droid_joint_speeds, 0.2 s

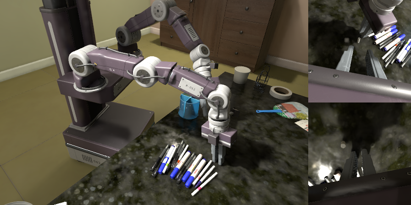R joints 6 81 24 -4 65 109, 640 -262 15, 16 -7 -98, 90 -39 18, 13. L joints -19 50 85 82 29 69, 575 -127 120, 37 -65 -67, -86 -50 0, 30. Torso joints 264. Camera 601 -834 633, -29 77 -57, 93 36 0

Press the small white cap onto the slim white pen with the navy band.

[0.00, -0.01, 0.01, 0.00, -0.01, 0.00, 0.88, 0.00, 0.00, 0.00, 0.01, 0.00, -0.01, 0.73, 0.000]
